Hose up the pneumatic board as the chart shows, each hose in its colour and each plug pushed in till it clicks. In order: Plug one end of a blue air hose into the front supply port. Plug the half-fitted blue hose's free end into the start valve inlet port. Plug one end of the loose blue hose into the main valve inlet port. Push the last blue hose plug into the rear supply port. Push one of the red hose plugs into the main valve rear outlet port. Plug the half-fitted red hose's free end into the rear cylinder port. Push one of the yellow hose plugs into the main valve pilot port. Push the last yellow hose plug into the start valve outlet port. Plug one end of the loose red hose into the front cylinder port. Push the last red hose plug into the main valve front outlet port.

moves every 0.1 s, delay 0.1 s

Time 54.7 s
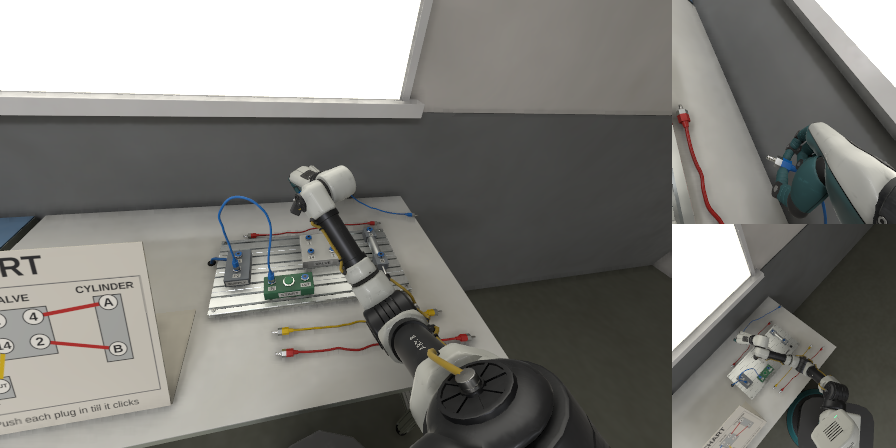C540 R483611412494587549429461559003t518534605i518559608m506545562r490543556l478542550e536615313 E459536

R508492488513488490500
R508493487513488490500
R507494487513488490500
R506494487513488490500
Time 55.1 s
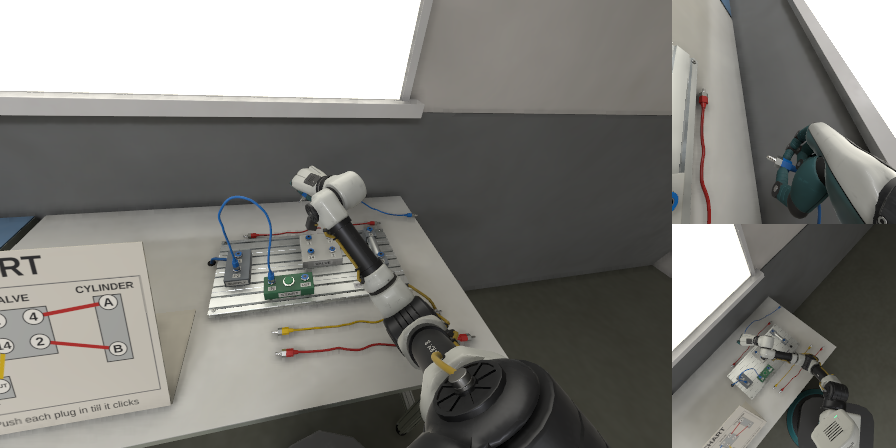C540 R486608408496577564416463539003t518534605i518559608m506545562r490543556l478542550e546616311 E459536

R505495486513488490500
R505496485512487490500
R504498485512487490500
R503499484512487491500
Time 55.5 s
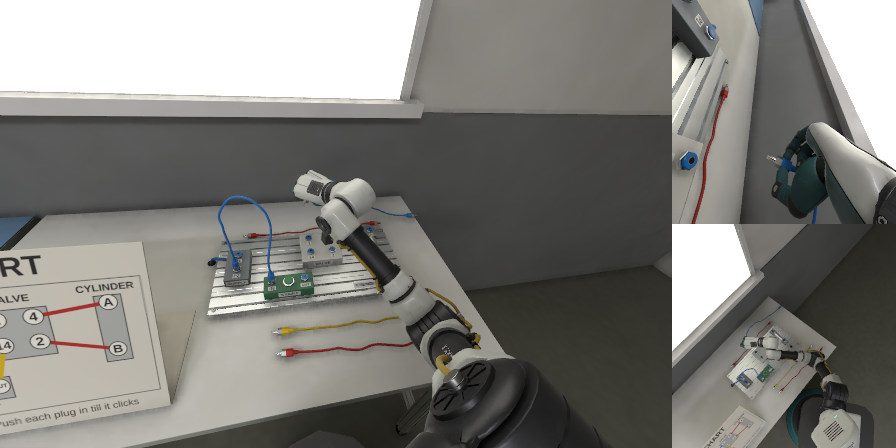C540 R488606403494565575406471518003t519534605i518559608m506545562r490543556l478542550e557616308 E459536

R502501483512487491500
R502502483512487491500
R502505482512487492500
R501508481511487493500i502489493l500500501
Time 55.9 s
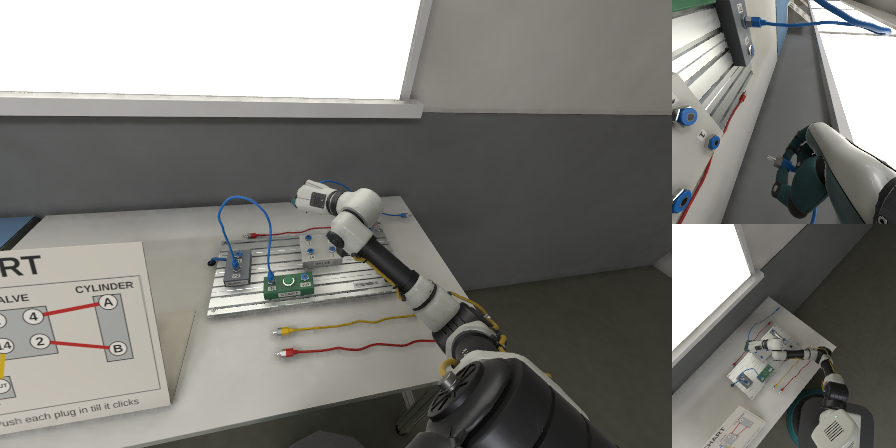C540 R489607397488553584402483497003t519534605i518559608m506545562r490543556l478542550e569612305 E459536

R500511482510488493500
R500513483509490494500
R500514485507491495500
R500514488506492496500
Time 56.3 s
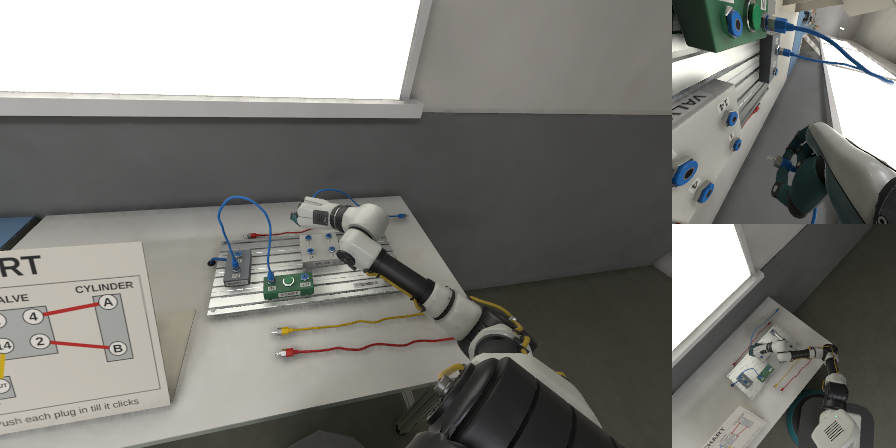C540 R489612390479543588402493480003t519534605i518559608m506545562r490543556l478542551e578609302 E459536

R500514492505493497500
R500514496504495497500
R500510498503497498500
R499505499
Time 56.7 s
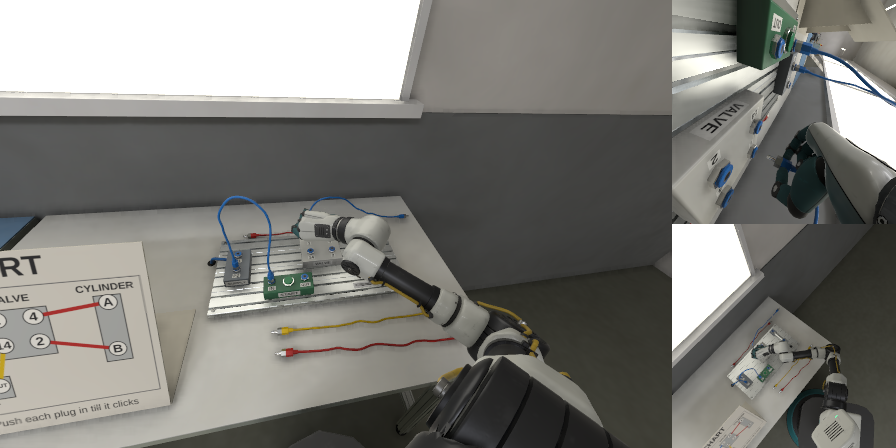C540 R489617388473538588404499471003t519534605i518559608m506545562r490543556l478542551e581608299 E459536

hold
Rt499508497
hold
hold
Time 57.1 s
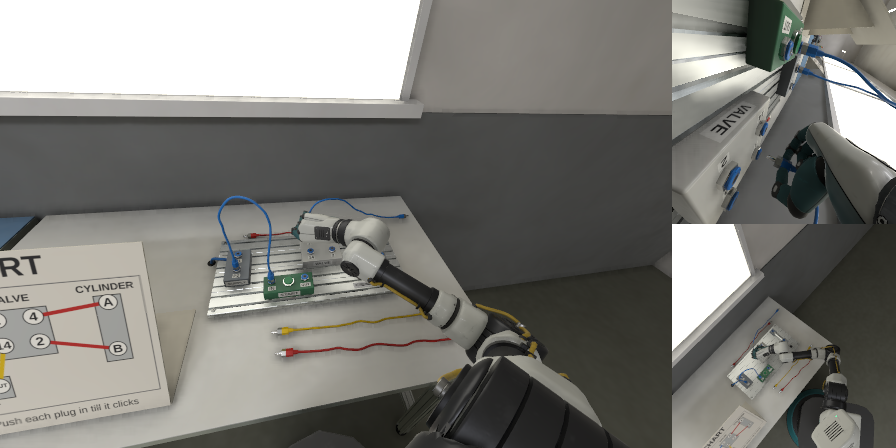C540 R488619388472537589404500470003t518534606i518559608m506545562r490543556l478542551e581609298 E459536

hold
hold
hold
hold
